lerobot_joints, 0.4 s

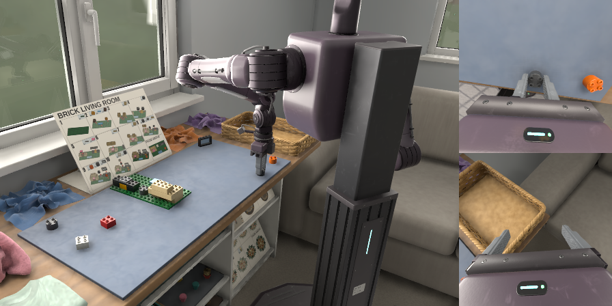R joints -22 4 10 135 -1 -72 12, 450 -316 157, 65 -18 -74, -26 -96 1, 110. L joints 81 23 -113 112 -69 -17 33, 331 58 32, 0 1 -100, 58 -81 -1, 30. Torso joints 730. Base. Camera -782 768 683, 81 -42 -41, -45 -89 3
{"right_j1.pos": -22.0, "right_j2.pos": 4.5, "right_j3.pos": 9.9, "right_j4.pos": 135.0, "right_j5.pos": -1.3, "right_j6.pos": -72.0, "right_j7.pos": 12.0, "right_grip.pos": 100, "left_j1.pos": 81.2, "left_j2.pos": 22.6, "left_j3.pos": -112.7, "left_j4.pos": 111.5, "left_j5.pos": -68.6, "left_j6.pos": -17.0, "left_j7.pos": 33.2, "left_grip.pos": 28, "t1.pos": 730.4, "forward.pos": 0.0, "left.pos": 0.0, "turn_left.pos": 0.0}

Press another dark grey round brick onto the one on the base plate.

{"right_j1.pos": -22.1, "right_j2.pos": 4.5, "right_j3.pos": 9.9, "right_j4.pos": 135.1, "right_j5.pos": -1.3, "right_j6.pos": -72.0, "right_j7.pos": 12.0, "right_grip.pos": 100, "left_j1.pos": 87.9, "left_j2.pos": 33.8, "left_j3.pos": -110.1, "left_j4.pos": 118.0, "left_j5.pos": -72.0, "left_j6.pos": -11.5, "left_j7.pos": 28.5, "left_grip.pos": 0, "t1.pos": 730.5, "forward.pos": 0.0, "left.pos": 0.0, "turn_left.pos": 0.0}
